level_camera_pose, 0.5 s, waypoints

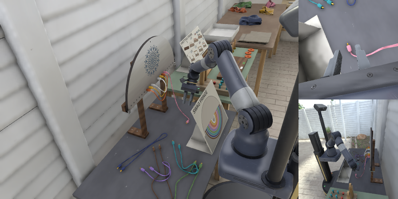R 153 900 1208, -30 84 -45, -77 7 64, 32. Base. Camera 1040, -6 57 82, 99 10 0
R538725552470584455423507564032 B500500500

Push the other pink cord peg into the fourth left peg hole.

R539745548483586453407502536032
